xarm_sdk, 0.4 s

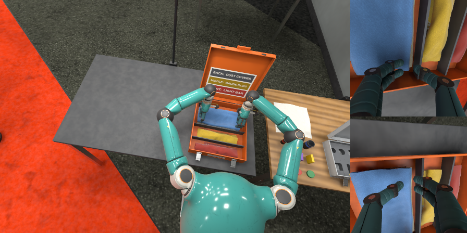R 533 -77 68, -28 -1 -96, -96 -2 28, 20, tips 0 -19 146, 12 18 147, -12 18 147. L 526 164 65, -27 -1 -96, -96 -2 27, 20, tips 0 19 145, 12 -18 147, -12 -18 146. Base. Camera -53 285 1124, 46 5 -89, 19 -98 5
right.set_servo_cartesian([532.9, -77.4, 67.9, 163.7, -0.1, -88.9])
right.set_gripper_position(137)
right.move_thumb(0.0, -19.1, 145.5)
right.move_index(11.5, 18.2, 146.6)
right.move_middle(-11.5, 18.4, 146.8)
left.set_servo_cartesian([526.2, 163.8, 65.3, 164.3, -0.3, -89.0])
left.set_gripper_position(137)
left.move_thumb(0.0, 19.2, 145.2)
left.move_index(11.5, -18.0, 146.5)
left.move_middle(-11.5, -18.2, 146.5)
base.move(0.0, 0.0, 0.0)

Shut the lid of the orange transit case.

right.set_servo_cartesian([524.9, -77.4, 89.2, 167.2, -0.3, -89.0])
right.move_thumb(0.0, -19.6, 145.9)
right.move_index(11.5, 18.7, 146.9)
right.move_middle(-11.5, 18.2, 146.8)
left.set_servo_cartesian([518.6, 163.2, 86.5, 167.7, -0.6, -89.1])
left.set_gripper_position(139)
left.move_thumb(0.0, 19.9, 145.0)
left.move_index(11.5, -18.7, 146.2)
left.move_middle(-11.5, -18.2, 146.4)
base.move(0.1, -0.1, 0.0)
